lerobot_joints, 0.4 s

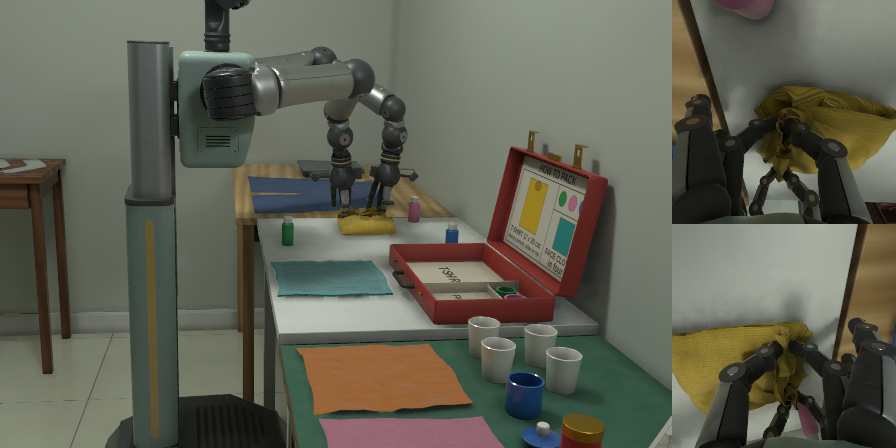R joints 98 -21 -112 78 -60 4 105, 438 227 822, 11 15 -98, 6 99 16, 2, tips 0 -9 145, 23 78 145, 0 11 147, -23 78 145. L joints 104 29 -126 87 -65 20 -127, 552 224 822, -14 -1 -99, -6 -100 1, 0, tips 0 6 145, 23 -86 142, 0 -12 146, -23 -77 145. Torso joints 680. Base. Camera -22 -1912 1312, 19 95 -24, 98 -19 3
{"right_j1.pos": 98.3, "right_j2.pos": -20.7, "right_j3.pos": -112.0, "right_j4.pos": 78.2, "right_j5.pos": -59.6, "right_j6.pos": 4.4, "right_j7.pos": 105.3, "right_grip.pos": 2, "right_thumb_x.pos": 0.0, "right_thumb_y.pos": -8.6, "right_thumb_z.pos": 145.4, "right_index_x.pos": 23.0, "right_index_y.pos": 77.9, "right_index_z.pos": 144.9, "right_middle_x.pos": 0.0, "right_middle_y.pos": 11.1, "right_middle_z.pos": 146.7, "right_ring_x.pos": -23.0, "right_ring_y.pos": 77.7, "right_ring_z.pos": 145.0, "left_j1.pos": 104.2, "left_j2.pos": 29.1, "left_j3.pos": -126.3, "left_j4.pos": 86.8, "left_j5.pos": -65.5, "left_j6.pos": 20.4, "left_j7.pos": -127.2, "left_grip.pos": 0, "left_thumb_x.pos": 0.0, "left_thumb_y.pos": 6.1, "left_thumb_z.pos": 144.6, "left_index_x.pos": 23.0, "left_index_y.pos": -86.0, "left_index_z.pos": 141.8, "left_middle_x.pos": 0.0, "left_middle_y.pos": -11.8, "left_middle_z.pos": 145.7, "left_ring_x.pos": -23.0, "left_ring_y.pos": -77.4, "left_ring_z.pos": 145.1, "t1.pos": 679.8, "forward.pos": 0.0, "left.pos": 0.0, "turn_left.pos": 0.0}

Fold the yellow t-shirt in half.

{"right_j1.pos": 98.2, "right_j2.pos": -20.5, "right_j3.pos": -111.9, "right_j4.pos": 78.2, "right_j5.pos": -59.0, "right_j6.pos": 4.0, "right_j7.pos": 105.1, "right_grip.pos": 6, "right_thumb_x.pos": 0.0, "right_thumb_y.pos": -18.7, "right_thumb_z.pos": 144.9, "right_index_x.pos": 23.0, "right_index_y.pos": 92.5, "right_index_z.pos": 136.9, "right_middle_x.pos": 0.0, "right_middle_y.pos": 17.1, "right_middle_z.pos": 145.7, "right_ring_x.pos": -23.0, "right_ring_y.pos": 91.2, "right_ring_z.pos": 137.4, "left_j1.pos": 104.4, "left_j2.pos": 29.4, "left_j3.pos": -126.5, "left_j4.pos": 86.8, "left_j5.pos": -65.6, "left_j6.pos": 20.5, "left_j7.pos": -127.6, "left_grip.pos": 0, "left_thumb_x.pos": 0.0, "left_thumb_y.pos": 14.7, "left_thumb_z.pos": 143.1, "left_index_x.pos": 23.0, "left_index_y.pos": -95.3, "left_index_z.pos": 135.2, "left_middle_x.pos": 0.0, "left_middle_y.pos": -11.8, "left_middle_z.pos": 143.2, "left_ring_x.pos": -23.0, "left_ring_y.pos": -91.6, "left_ring_z.pos": 137.5, "t1.pos": 679.8, "forward.pos": -0.1, "left.pos": 0.0, "turn_left.pos": 0.0}
